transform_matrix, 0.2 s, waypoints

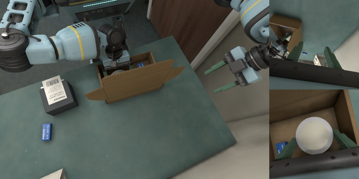R 447 -17 50, 47 0 -88, -1 -100 -1, 103. L 630 271 238, -1 -54 -84, 100 0 -1, 60. Base. Camera 741 -73 738, -30 14 -94, 30 95 5
right matrix: 0.884 -0.014 0.468 0.447 -0.017 -1.000 0.001 -0.017 0.468 -0.009 -0.884 0.050; gripper: 0.103
left matrix: -0.005 1.000 -0.007 0.630 0.842 0.000 -0.540 0.271 -0.540 -0.009 -0.842 0.238; gripper: 0.060
base: 0.000 0.000 0.000

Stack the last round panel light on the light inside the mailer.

right matrix: 0.883 -0.014 0.469 0.447 -0.017 -1.000 0.003 -0.016 0.469 -0.010 -0.883 0.037; gripper: 0.110
left matrix: -0.005 1.000 -0.007 0.630 0.842 0.000 -0.540 0.271 -0.540 -0.009 -0.842 0.239
